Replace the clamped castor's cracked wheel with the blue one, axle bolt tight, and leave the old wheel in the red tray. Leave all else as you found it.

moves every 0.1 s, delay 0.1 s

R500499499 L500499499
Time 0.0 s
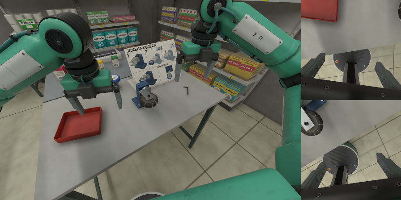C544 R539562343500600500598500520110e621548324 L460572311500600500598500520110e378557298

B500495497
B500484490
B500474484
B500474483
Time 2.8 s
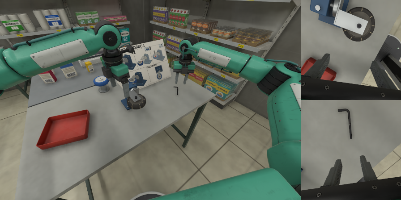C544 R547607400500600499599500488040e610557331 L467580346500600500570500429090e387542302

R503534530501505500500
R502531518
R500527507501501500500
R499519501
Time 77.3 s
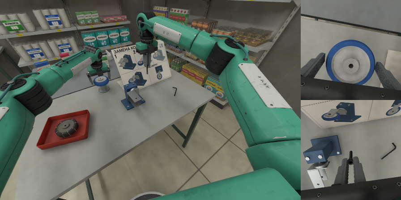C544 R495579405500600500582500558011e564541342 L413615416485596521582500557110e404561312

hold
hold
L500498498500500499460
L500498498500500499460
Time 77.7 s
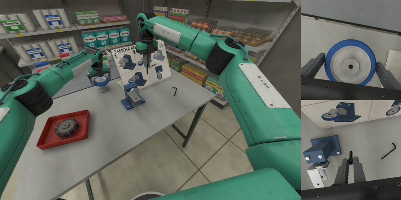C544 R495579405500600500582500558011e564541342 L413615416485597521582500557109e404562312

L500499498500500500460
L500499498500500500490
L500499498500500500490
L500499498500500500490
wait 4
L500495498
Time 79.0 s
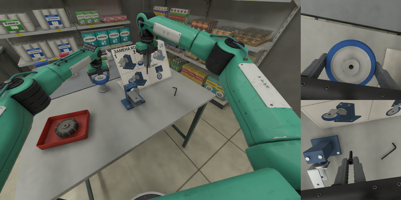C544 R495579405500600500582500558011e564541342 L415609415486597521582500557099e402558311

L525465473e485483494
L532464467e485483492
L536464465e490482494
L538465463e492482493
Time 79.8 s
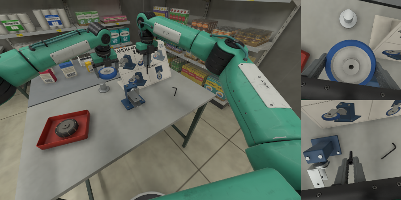C544 R495579405500600500582500558011e564541342 L442583388485597522582500557099e392544305

L542479458
L543485458
L544489458e514491505
L544493458e516492506
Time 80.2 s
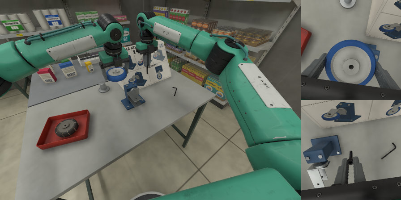C544 R495579405500600500582500558011e564541342 L462576369485597522582500557099e395538305

L544496457e518494507
L544501457500500500500e520496508
L544506457e524486506
L543511458e524485505
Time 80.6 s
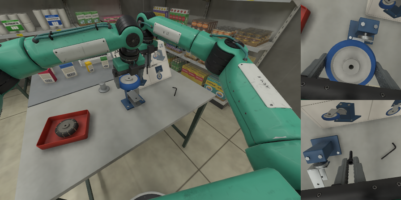C544 R495579405500600500582500558011e563541342 L479576353485596522582500557099e400535307

L539514461e524495507
L529523471e519508509
L518533481e513516509
L508541490e506522508
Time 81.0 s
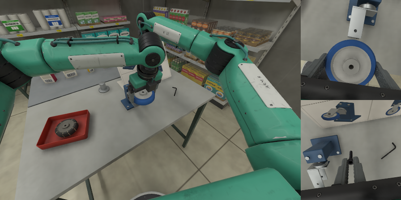C544 R495579405500600500582500558011e563541343 L494587339485596521582500557099e411534311

L502544496e500524506
L499541500
L498535501
L498522502
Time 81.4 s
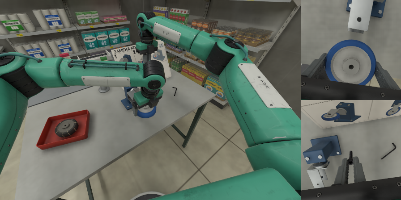C544 R495579405500600500582500558011e563541342 L494605339485597521582500557099e411544313

L497510502
L498502501
hold
hold
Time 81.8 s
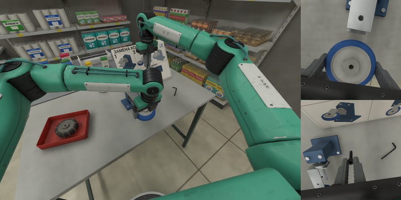C544 R495579405500600500582500558011e563541342 L493608340485597521582500557099e411546313

L497499503
L495499507
L492499511
L490498513500500499500
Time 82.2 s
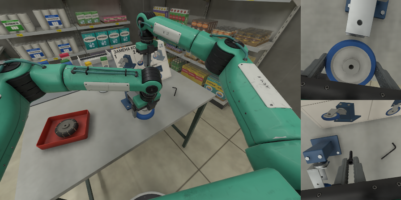C544 R495579405500600500582500558011e563541342 L492608342485597521582500557099e410546313

L489498514
L490498512500500500500
L493498509
L495499506
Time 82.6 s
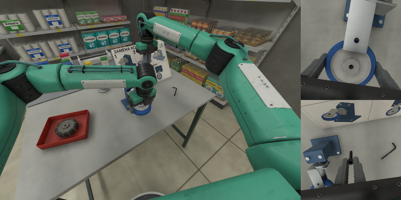C544 R495579405500600500582500558011e563541342 L488608348486597521582500557099e407547312

L497499503
hold
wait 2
L499498500
L498498502
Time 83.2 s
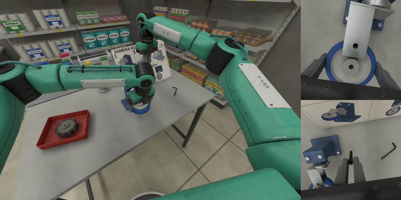C544 R495579405500600500582500558011e563541342 L487608350486597521582500557099e406547312

L497499503
L497499503
L496499503
L496498503e498498499
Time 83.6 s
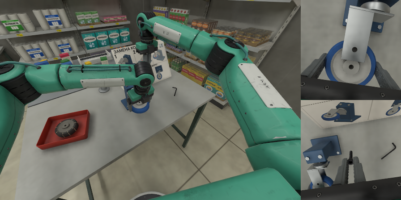C544 R495579405500600500582500558011e563541342 L486608351486597521582500557099e405547312

L497498503
L497498503
L497499503
L497499504
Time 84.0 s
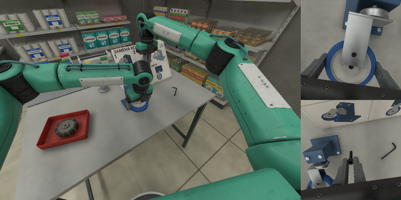C544 R495579405500600500582500558011e563541342 L484608353486597521582500557099e405546311

L497499504
L497498503
L497498503
L496498503
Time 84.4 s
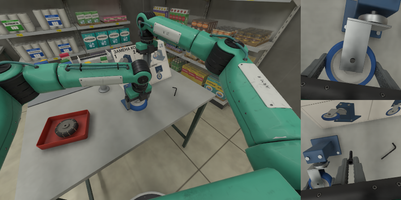C544 R495579405500600500582500558011e563541342 L483608355486597521582500557099e404547311

L496499504
L497499504
L497499502
hold
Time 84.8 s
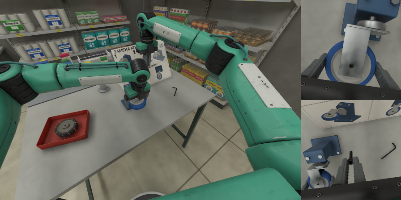C544 R495579405500600500582500558011e563541342 L482608357486597521582500557099e404547311

hold
L500498499
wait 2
L500499498
L500500498500500500511
hold
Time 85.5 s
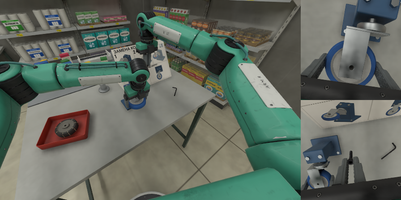C544 R495579405500600500582500558011e563541342 L481608357486597521582500557099e403547311

L500499499
hold
hold
hold
L500493499
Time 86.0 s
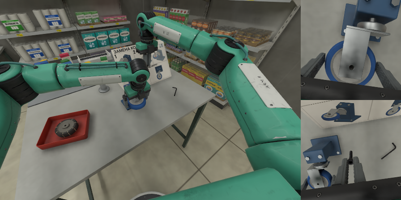C544 R495579405500600500582500558011e563541342 L481608357486597521582500557110e403547311

L500486499
L500475499
R500498497 L498467499e500483497
R498497492500498500500 L493465497e495480494
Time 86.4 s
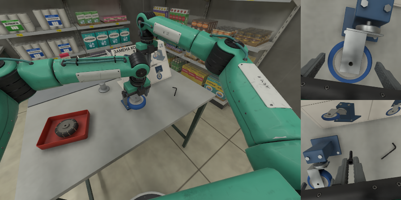C544 R495579405500600500582500558011e564541342 L481599357486597521582500557110e403542310

R496495484500495500500 L485468495
R492492470500491500500 L471477492
R488488457500486500500 L457486489
R485486448500483500500 L448493486
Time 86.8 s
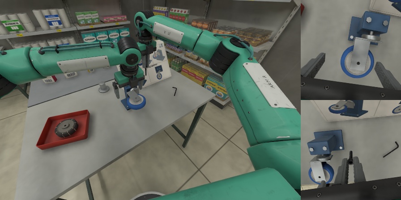C544 R492577394500600501573500568011e568540342 L469589354486597521582500557110e392537304

R483486445500481500500 L445495485
R484486443499481500500 L444496486e457502470
R485487444499481500500 L445496486e458502467
R487493450499483500500 L445495486e460504465
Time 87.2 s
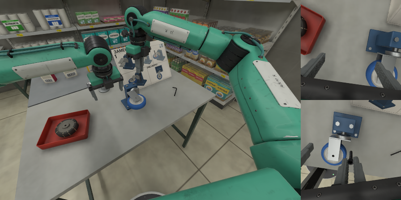C544 R485572370500600501552500585011e572537341 L446587349486597521582499557110e373538291

R489502459499486500500 L445496486e463507464
R493515473499491500500 L448496487e467507464
R496526486500495500500 L454496488e473506467
R499527494 L468497491e482503476
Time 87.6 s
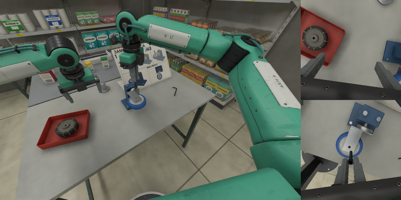C544 R482577359500600500539500592011e573540342 L424586343486597521582499557110e359541275

R501523498 L481498494e491503487
R502514499 L492498497
R502507499
hold
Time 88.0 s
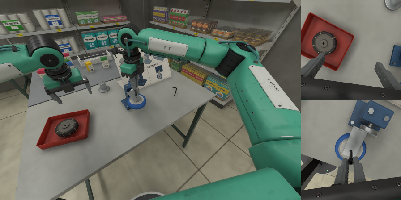C544 R482584358500600500539500592011e573544342 L418585342486597521582500557110e356542270

R501500499
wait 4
R502499500 L502499500
L503499500
hold
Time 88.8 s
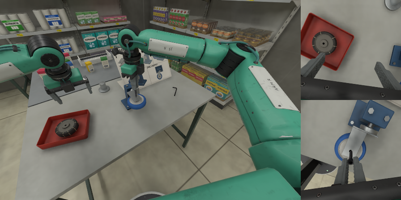C544 R482585358500600500538500592011e573544342 L419585342486597521582500557110e356541271

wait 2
R501500498
R502502497
R502503497
R501504498
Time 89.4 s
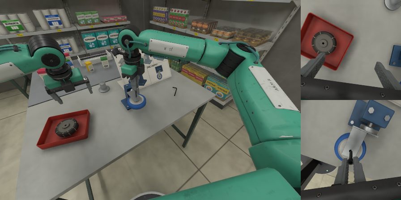C544 R482585358500600500538500592011e574544343 L419585342486597521582500557110e356541271

R500505499
R501505499
R501505499
R501504499
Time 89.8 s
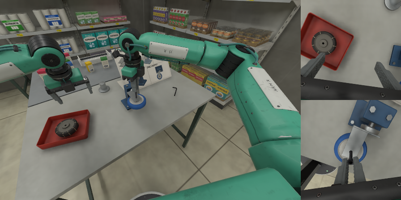C544 R482588358500600500538500592011e574546343 L419585342486597521582500557110e356541271

R501504499
R501505499e501501500
R501505499
R501504499
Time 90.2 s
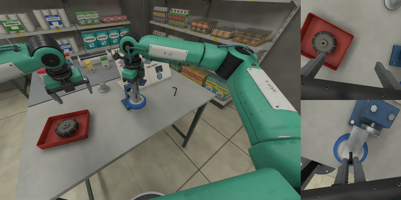C544 R482590358500600500538500592011e574546343 L419585342486597521582500557110e356541271

R501504499
R501504499
R501504499
R501505499
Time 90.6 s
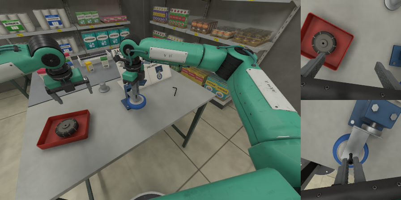C544 R482592358500600500538500592011e574547343 L419585342486597521582500557110e356541271

R501505499
R501505499
R501504499
R501504499
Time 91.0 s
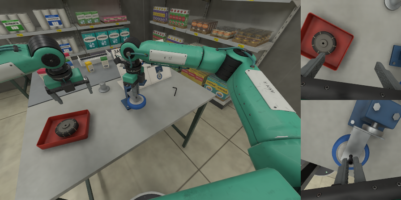C544 R482595358500600500538500592011e574549343 L419585342486597521582500557110e356541271

R501504499
R501505499
R501505499
R501504499
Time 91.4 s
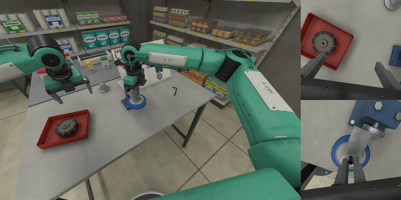C544 R482597358500600500538500592011e575549343 L419585342486597521582500557110e356541271

R501502499
R501501499
hold
hold
R501500499499524500500
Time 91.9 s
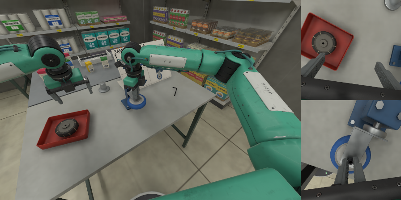C544 R482598358500600500538500592011e575550343 L419585342486597521582500557110e356541271

R501500499499549500500
R501500499500558499500e498495500
R501500499499559499500
R501500499499559500500
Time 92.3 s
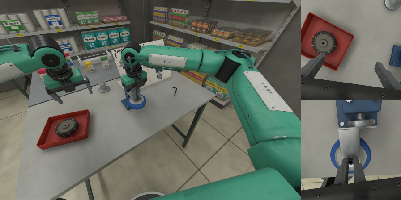C544 R482599358500600500582500557011e575549343 L419585342486597521582500557110e356542271

R501500499500559500500e500494499
R502500499500559499500
R502500499499559499500
R502500499499559500500
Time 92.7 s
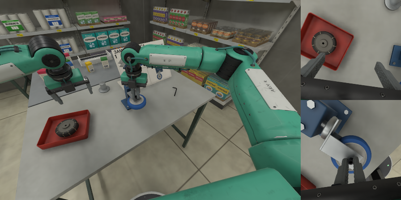C544 R482599358500600500593500463011e575546343 L419585342486597521582500557110e356542271

R502500499500559499500
R502500499500559499500e498492499
R502500498499558499500
R502500498499559499500
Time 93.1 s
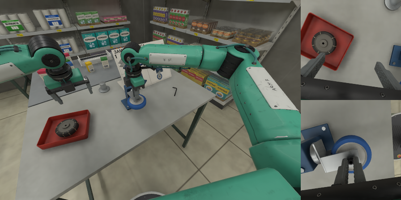C544 R482599358500600500530500405011e575543342 L419585342486597521582500557110e356542271

R502500498499559499500
R502500498499559499500e497493499
R502500497499559499500
R502500497499559499500
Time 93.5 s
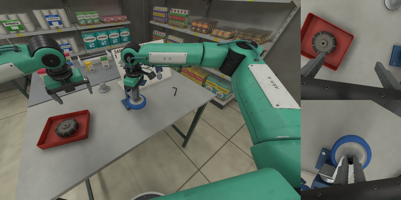C544 R482599358500600500446500416011e574540341 L419585342486597521582500557110e356542271

R502500497499558499500
R502500497499558499500e497491498
R502500497499559499500
R501500496499559499500
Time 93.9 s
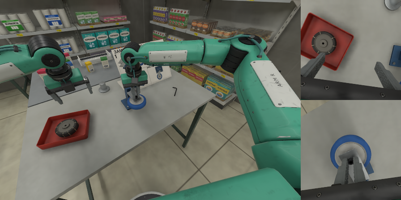C544 R482599358500600501403500477011e574537341 L419585342486597521582500557110e356541271

R501500496499559499500
R501501496499559499500e496490498
R501501496498558499500e495490498
R500501496498558499500e495489497
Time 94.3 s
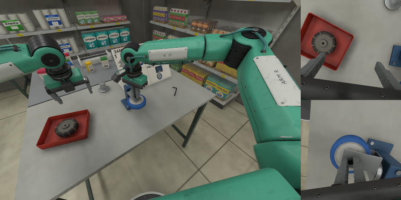C544 R482599358500600501421499561011e574532339 L419585342486597521582500557110e356541271

R500501496499555499500
R500501496499535500500
hold
hold
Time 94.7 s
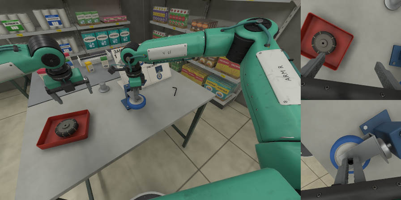C544 R482598358500600501482499598011e572527338 L419585342486597521582500557110e356541271

hold
R501499499500500500500
hold
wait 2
R500499499500500500510
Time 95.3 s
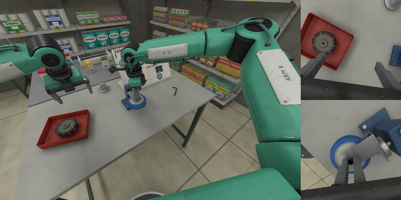C544 R483598358500600501484499599011e573527338 L419585342486597521582500557110e356541271

R500499499500500500508
hold
R501499499
R501499498500491500500
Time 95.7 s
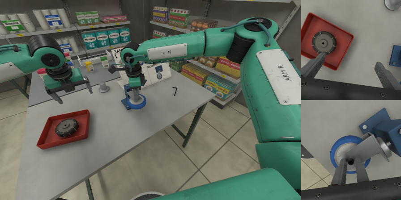C544 R482598358500600501484499599019e572527338 L419585342486597521582500557110e356541271

R501500497499469500500
R501501498500452501500
R501501499500445501500
R501499499500444501500
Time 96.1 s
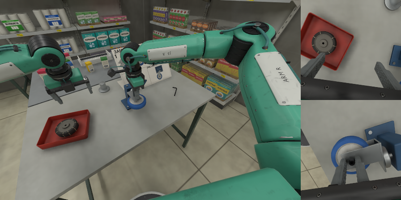C544 R482599358500600500447500584019e573530339 L419585342486597521582500557110e356541271

R501499499501444501500
R501499499501445501500
R501499499501444501500e499507502
R501499500501444501500
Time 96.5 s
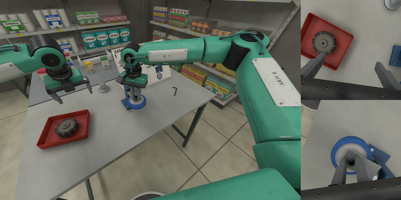C544 R482599358500600500401500517019e574536341 L419585342486597521582500557110e356541271

R501499499501444501500
R501500499501444500500
R501500499501445500500
R501499499500445501500
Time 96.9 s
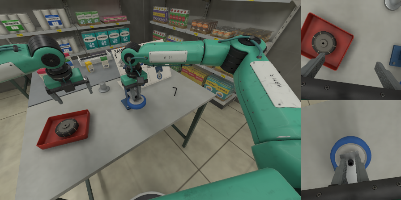C544 R482599358500600500428500431019e574540342 L419585342486597521582500557110e356541271

R501499499500445501500
R501499500501444501500e500505501
R501499499501444500500
R501499499500445500500
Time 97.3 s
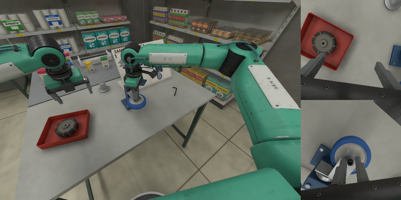C544 R482599358500600500492500400019e575542342 L419585342486597521582500557110e356541271

R501499499500444501500
R501499500500444501500
R501499499501444501500
R501500499501444500500
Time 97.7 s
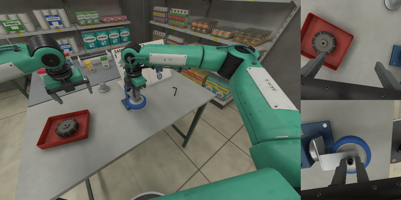C544 R482599358500600500576500434019e575546343 L419585342486597521582500557110e356541271

R501499499501444500500e497504501
R501499499500445500500
R501499499500445501500
R501499500500453501481
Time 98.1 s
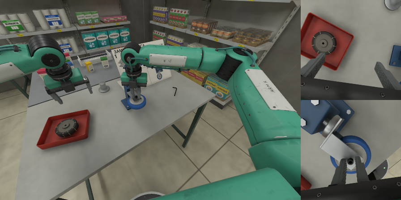C544 R482599358500600500600500502019e575548343 L419585342486597521582500557110e356541271

R501499499501474500500
R501499499501492500500
R501499499500499500500
R501499499500509500500
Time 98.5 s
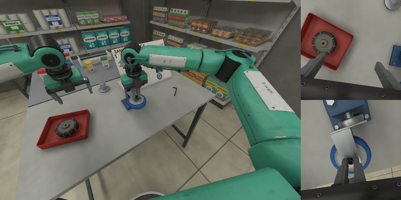C544 R482599358500600500590500544012e575549343 L419585342486597521582500557110e356541271

R501500499500531500500
R501500499499549500500e500493499
R501500499499555500500
R502500499499556499500
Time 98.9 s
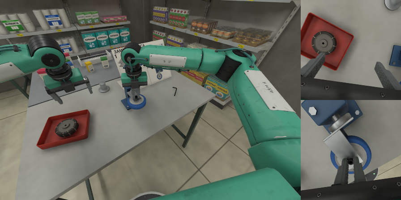C544 R482599358500600500600500495012e575547343 L419585342486597521582500557110e356541271

R502500499499556499500
R502500499499556499500
R502500499500557499500
R502500499500557499500
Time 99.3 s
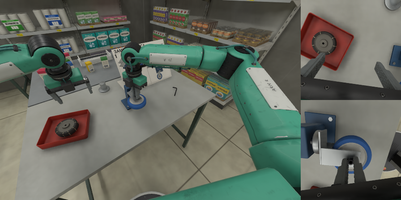C544 R482599358500600500563500422012e575545342 L419585342486597521582500557110e356541271

R502500498499556499500
R502500498499556499500e498492499
R502500498499556499500
R502500498499556499500 L501499499
